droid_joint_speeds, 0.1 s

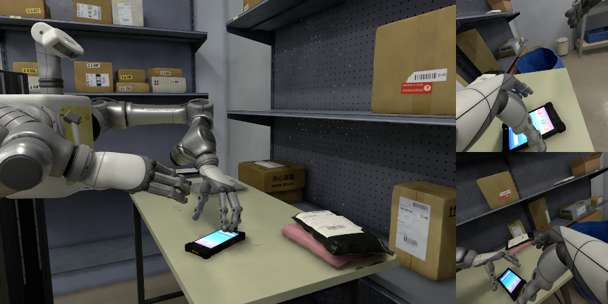R joints -30 61 41 133 -90 48 -127, 407 -344 208, 34 75 -57, 93 -36 7, 104, tips 9 -10 133, 25 112 135, 7 113 135, -11 113 131. L joints 89 28 -92 113 49 -44 86, 511 -191 74, -20 -22 -95, -73 68 0, 103, tips 9 9 133, 25 -109 136, 6 -112 135, -11 -112 131. Torso joints 574. Camera 518 -982 370, 5 99 -15, 100 -5 -1

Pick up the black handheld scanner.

[0.00, -0.01, -0.03, 0.00, -0.02, -0.01, -0.01, 0.00, 0.000, 0.000, 0.000, 0.000, 0.000, 0.000, 0.000, 0.000, 0.000, 0.000, 0.000, 0.000, -0.11, -0.21, -0.17, -0.06, -0.39, -0.24, 0.13, 0.01, 0.000, 0.000, 0.000, 0.000, 0.000, 0.000, 0.000, 0.000, 0.000, 0.000, 0.000, 0.000, 0.010]
